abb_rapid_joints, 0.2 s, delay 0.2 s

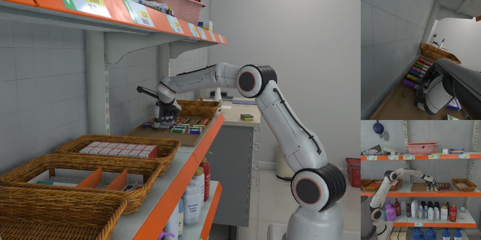R joints 33 32 70 -59 49 72, 690 -526 7, 30 -19 -93, 2 -98 21, 0, tips 24 52 155, 26 80 157, 9 62 96, -14 57 86, -30 57 78. Torso joints 404. Base. Camera 227 1009 357, 22 -96 -19, -97 -23 1
MoveAbsJ [33.3,32.5,70.4,-58.7,49.1,72.4], vmax, fine, tool0;
g_MoveTo 0.0;
Set_thumb [24.4,52.1,154.7];
Set_index [25.7,80.4,157.2];
Set_middle [9.2,61.7,96.2];
Set_ring [-13.7,57.4,85.8];
Set_little [-30.1,57.3,77.5];
Set_torso [403.8];
Set_base [0.0,0.0,0.0];

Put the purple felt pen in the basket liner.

MoveAbsJ [31.3,29.8,70.7,-59.4,53.4,70.6], vmax, fine, tool0;
Set_thumb [24.5,54.2,153.6];
Set_index [25.9,76.9,155.5];
Set_middle [9.1,62.7,95.0];
Set_ring [-14.3,58.6,84.6];
Set_little [-29.8,57.5,76.5];
